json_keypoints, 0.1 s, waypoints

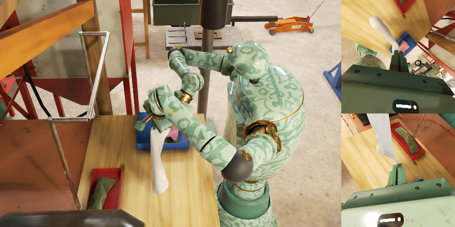R 408 54 260, 50 56 -66, 86 -43 29, 2. L 452 209 412, 13 -41 -90, 52 -75 42, 2. Base. Camera 403 1072 1235, 0 -75 -66, -100 1 0
{"right": {"points": [347.2, -13.7, 338.6, 398.1, 58.3, 256.5, 416.9, 48.9, 262.8]}, "left": {"points": [435.7, 257.9, 520.2, 457.2, 200.5, 416.4, 445.9, 216.8, 407.3]}, "base": [0.0, 0.0, 0.000]}

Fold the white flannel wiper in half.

{"right": {"points": [342.1, -9.4, 357.9, 393.6, 52.7, 268.5, 410.7, 44.6, 275.0]}, "left": {"points": [432.2, 275.0, 512.3, 452.3, 211.5, 412.0, 440.7, 225.0, 403.0]}, "base": [0.0, 0.7, 0.000]}
